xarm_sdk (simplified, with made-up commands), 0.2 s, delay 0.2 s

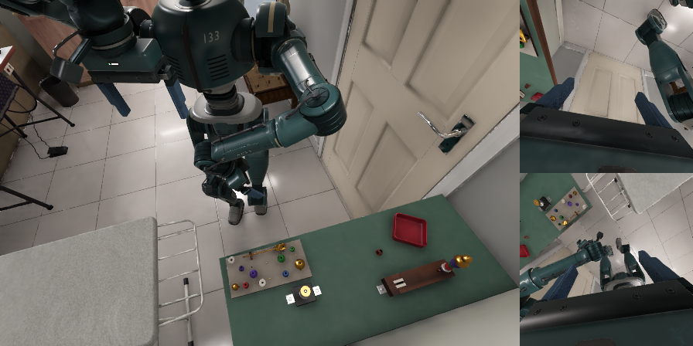R 416 25 1321, 0 0 -100, 0 -100 0, 110. L 333 164 961, -24 43 -87, -87 -49 -1, 110. Base. Camera 735 295 1609, -55 -14 -82, -13 99 -8
right.set_servo_cartesian([415.6, 24.7, 1320.9, -179.9, 0.0, 0.0])
right.set_gripper_position(850)
left.set_servo_cartesian([333.0, 163.7, 961.2, -179.6, 29.5, -60.2])
left.set_gripper_position(850)
base.move(0.0, 0.0, 0.0)

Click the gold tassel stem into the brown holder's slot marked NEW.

right.set_servo_cartesian([415.5, 24.8, 1320.9, -180.0, 0.0, 0.0])
left.set_servo_cartesian([332.7, 163.5, 961.4, -179.6, 29.5, -60.2])
base.move(68.3, 62.4, -3.8)
